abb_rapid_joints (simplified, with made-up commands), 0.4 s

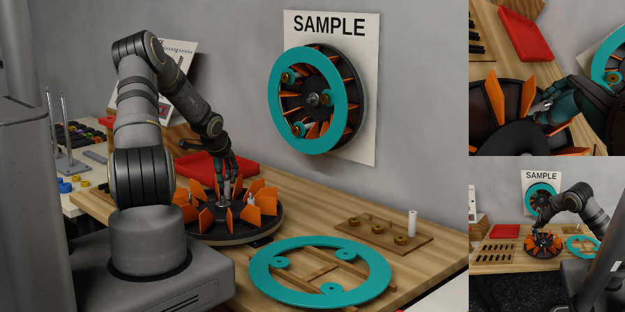R joints -61 43 -28 98 42 9 -19, 483 324 886, 0 0 -100, 91 42 0, 30, tips 13 18 105, 18 61 105, 4 61 105. Torso joints 576. Base. Camera -383 -813 1430, 59 74 -31, 78 -63 -4
MoveAbsJ [-61.4,42.8,-28.2,98.1,42.0,9.4,-18.7], v10, fine, tool0;
g_MoveTo 30.0;
Set_thumb [13.1,18.0,104.7];
Set_index [18.2,60.5,105.1];
Set_middle [3.5,60.6,105.1];
Set_torso [575.8];
Set_base [0.0,0.0,0.0];

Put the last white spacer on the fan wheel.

MoveAbsJ [-64.6,39.7,-32.9,98.6,40.1,13.3,-16.9], v50, fine, tool0;
g_MoveTo 30.5;
Set_thumb [13.2,17.6,104.7];
Set_index [18.1,60.7,105.0];
Set_middle [3.0,60.2,105.6];
Set_base [0.0,-0.1,0.0];
